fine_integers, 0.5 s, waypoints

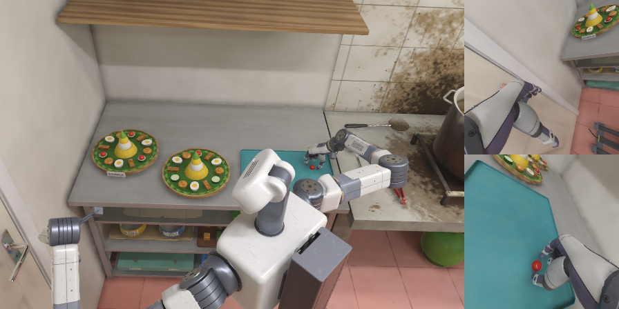R 291 -658 23, 0 0 -100, 97 26 0, 22, tips 15 21 125, 15 72 126, 7 44 74, -10 40 66, -21 39 59. L 492 386 245, 0 0 -100, -100 0 0, 96, tips 15 12 123, 21 -106 124, 4 -106 125, -13 -107 122, -28 -104 102. Base. Camera -299 550 1268, 49 -54 -68, -72 -70 4
29142,-65777,2302,-19169,-24887,-30,2208,1504,2090,12462,1541,7236,12588,650,4360,7379,-960,4035,6555,-2134,3918,5929,49174,38557,24493,22215,-22206,-3,9600,1501,1197,12309,2111,-10565,12424,398,-10619,12530,-1256,-10691,12154,-2815,-10436,10223,0,0,0

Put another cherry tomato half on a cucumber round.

29174,-65739,1915,-19141,-24835,73,1322,1504,2690,12462,1544,6609,12582,649,4386,7330,-1046,4093,6512,-2112,3917,5930,49163,38580,24480,22215,-22205,0,9600,1499,1197,12309,2112,-10565,12424,398,-10619,12530,-1257,-10691,12154,-2816,-10436,10223,-5,4,1
